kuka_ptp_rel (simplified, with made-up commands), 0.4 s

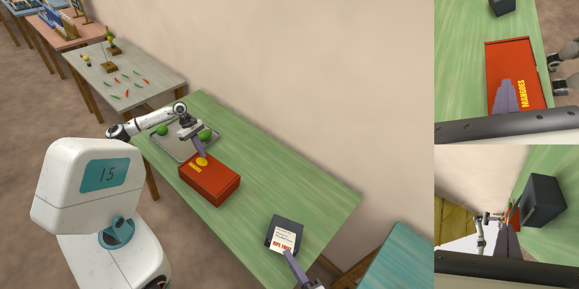R joints 85 81 -111 74 9 76 -24, 482 -363 138, 37 93 -6, -2 -6 -100, 0. L joints 94 44 -79 70 -65 87 -57, 565 200 162, 3 -53 -85, -100 -7 1, 0. Torso joints 343. Base. Camera 78 -410 1046, 48 50 -72, 72 -69 0

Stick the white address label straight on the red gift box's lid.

R: PTP_REL {A1 3.68, A2 5.84, A3 4.21, A4 21.86, A5 -7.58, A6 -20.94, A7 9.98}
R: GRIP(0.0)
L: PTP_REL {A1 0.02, A2 -0.03, A3 -0.01, A4 0.02, A5 -0.02, A6 0.00, A7 0.05}
